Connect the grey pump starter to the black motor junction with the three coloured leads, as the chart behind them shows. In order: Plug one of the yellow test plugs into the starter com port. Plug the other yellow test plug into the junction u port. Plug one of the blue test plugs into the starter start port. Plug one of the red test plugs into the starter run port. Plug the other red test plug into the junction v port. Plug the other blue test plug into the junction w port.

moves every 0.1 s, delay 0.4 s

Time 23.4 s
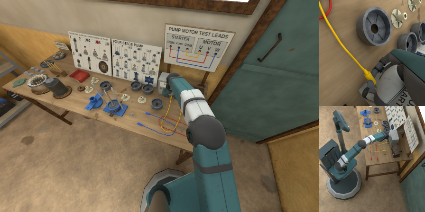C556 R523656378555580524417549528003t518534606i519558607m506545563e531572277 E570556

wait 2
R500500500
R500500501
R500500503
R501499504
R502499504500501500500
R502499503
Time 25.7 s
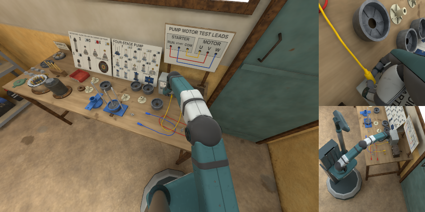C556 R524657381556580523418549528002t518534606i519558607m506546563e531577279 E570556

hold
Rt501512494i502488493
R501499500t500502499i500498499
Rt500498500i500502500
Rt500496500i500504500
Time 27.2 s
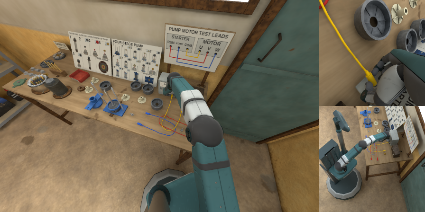C556 R524657382555579527417549528010t518529606i518564608m506545569e532575279 E570556

R500500499m500500501
Rt500505500i500495500
hold
Ri500495500
Rt500498500i500495500
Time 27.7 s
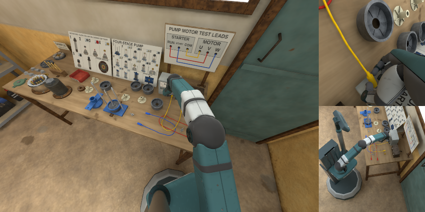C556 R523657381555578530417549527009t517529606i518564608m506544573e532573278 E570556

Ri500495500
Rt500501498i500498498
Rt501510495i501494495m500500498
Rt502516492i502489492m500500497
Rt502516492i503487492m500500497
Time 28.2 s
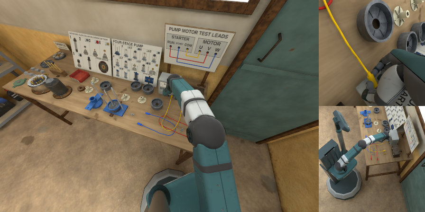C556 R523657381555578530417548527004t517531607i518558608m506543574e531573278 E570556

Rt502515493i503486493m500500497
Rm500500497
Ri503486492m500500497
Rm500500497
Rt502517491i503484490m500500497
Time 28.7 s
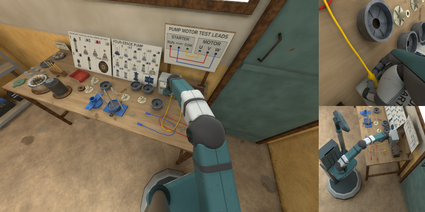C556 R523657381555578530417548527001t518534605i519557607m506544571e531573278 E570556

R501499500t503519489i504483488m500500497
R502499501i504482488m500500497
R503499503
R503498506500501500500m500501498
R503498507t502518490
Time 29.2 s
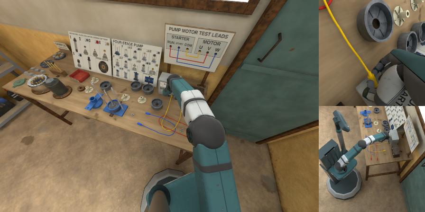C556 R523657381555578530417548527001t518534606i519556607m507544566e531573278 E570556

R504498509
R504498510
R505498510
hold
hold
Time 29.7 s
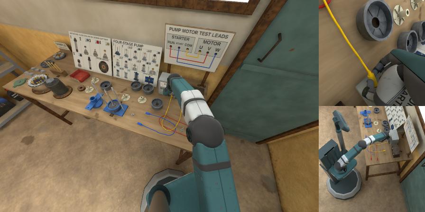C556 R524657382555578529417549527001t519535605i519556607m507545563e532575279 E570556

hold
hold
R501498504
R501499502
R500499498
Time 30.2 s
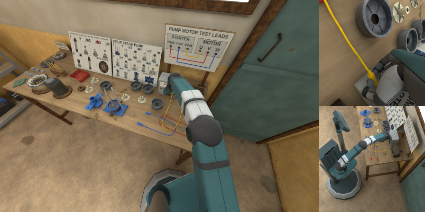C556 R525657383555578529417549527001t519535605i519557607m507545563e532576279 E570556

R499499496
hold
hold
hold
Rt502510495i502490494
R500499500t500500499i500499500
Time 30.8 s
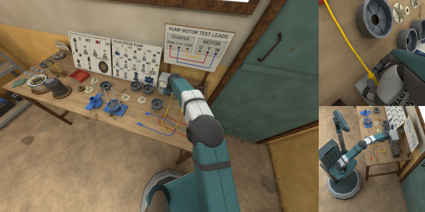C556 R524657382555578530417549527000t518535605i518557608m507545563e532575278 E570556

Rt500498500i500502500
Rt500495501i500503499
Rt500495500i500503499
R500499499
R497493496501500500500t500501500i499503500m500499503
R494485492502500501500t500501500m500500506
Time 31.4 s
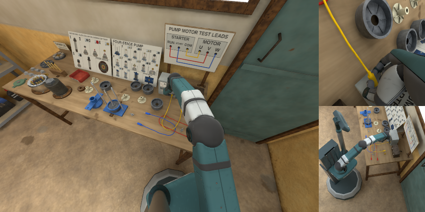C556 R524657382555578529417549528003t518534605i518559609m507545563e532575279 E570556

R497474486505502502500t500501501m500500506
R505468481509506504500t500496501i500505500m500500506
R517472473517512508500m500499505
R526484466523516511500i500503500m500499504
R528501463524516512500
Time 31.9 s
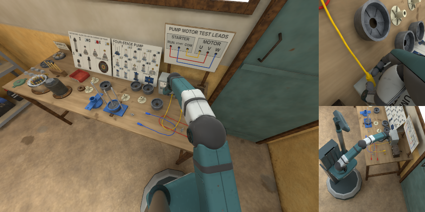C556 R523654381555578530417548528008t517531606i518563608m507544566e532571277 E570556

R526515467522515512500
R520525476516511509500
R514527484511507506500
R509524490507504504500m500500501
R506518494504503502500
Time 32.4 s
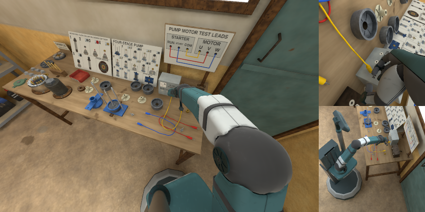C556 R532644368551574543420522556013t518527607i518567608m507543573e537548258 E570556

R504510497502501501500
hold
hold
hold
R502505497499501501500
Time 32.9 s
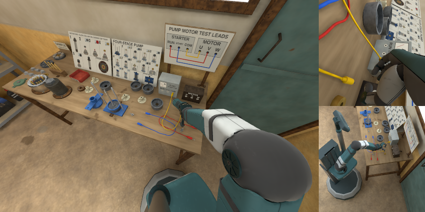C556 R538655359549571551427501568014t518526607i518567608m506543574e539548257 E570556

R504511494498502502500
R505517493497503503500
R504519494498503503500
R503517496
R502513497t500505500i500495500
